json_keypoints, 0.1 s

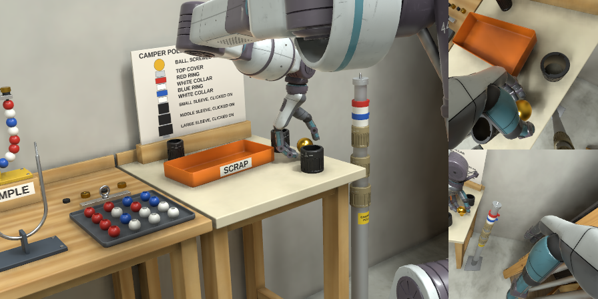R 540 -364 1166, 0 0 -100, 100 0 0, 119, tips 21 -14 152, 30 130 154, 6 130 155. L 791 10 871, -2 -51 -86, -2 -86 51, 63, tips 22 -16 153, 30 -99 154, 5 -100 154. Camera -815 522 1367, 95 -15 -29, -18 -98 -7
{"right": {"points": [540.1, -363.7, 1285.9, 470.3, -363.8, 1166.1, 609.3, -363.7, 1165.7], "thumb": [21.3, -13.6, 151.9], "index": [29.9, 129.6, 153.6], "middle": [5.7, 130.3, 154.5]}, "left": {"points": [793.2, 71.4, 973.6, 790.6, -25.7, 891.8, 791.9, 45.6, 849.3], "thumb": [21.8, -16.2, 153.3], "index": [30.1, -99.2, 154.4], "middle": [5.2, -99.9, 154.3]}}

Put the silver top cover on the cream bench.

{"right": {"points": [540.1, -363.8, 1286.0, 470.3, -363.8, 1166.1, 609.3, -363.7, 1165.8], "thumb": [21.2, -13.5, 151.9], "index": [30.0, 129.5, 153.6]}, "left": {"points": [793.2, 71.3, 991.4, 790.6, -26.1, 909.9, 791.9, 45.9, 866.9], "thumb": [21.9, -15.9, 153.3], "index": [30.0, -100.2, 154.4], "middle": [6.2, -99.7, 154.3]}}
